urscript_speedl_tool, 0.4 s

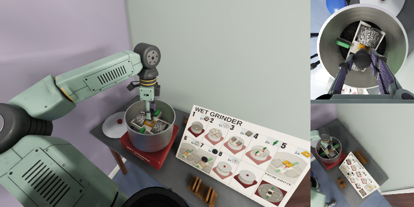R -27 332 359, 0 100 0, 13 0 99, 44. Base. Camera 581, 0 62 78, 100 0 0

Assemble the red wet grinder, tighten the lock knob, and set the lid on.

speedl(in_tool([-0.001, 0.000, 0.021, 0.00, 0.00, 0.00]), a=5)
rq_move(182)
set_base([0.000, 0.000, 0.000])
